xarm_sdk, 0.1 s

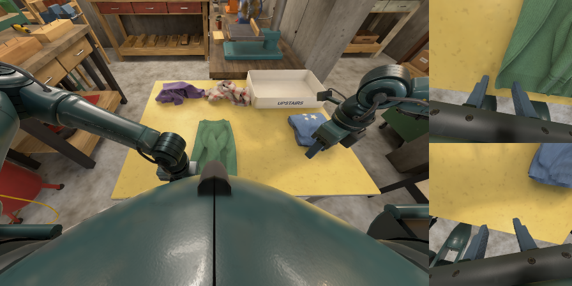R 337 -303 959, 0 0 -100, 48 -88 0, 45. L 279 99 843, -1 -1 -100, -5 -100 1, 42. Base. Head 0 54. Camera 102 0 1323, 58 0 -81, 0 -100 0
right.set_servo_cartesian([336.6, -302.8, 958.8, -180.0, 0.2, 28.8])
right.set_gripper_position(346)
left.set_servo_cartesian([278.6, 99.0, 843.0, 179.7, 0.4, -3.2])
left.set_gripper_position(326)
base.move(0.0, 0.0, 0.0)
head.move(0.0, 54.3)

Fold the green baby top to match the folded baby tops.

right.set_servo_cartesian([336.5, -302.9, 958.5, -180.0, 0.2, 28.8])
left.set_servo_cartesian([277.9, 99.1, 838.5, 179.6, 0.4, -3.2])
base.move(-0.2, 0.0, 0.0)
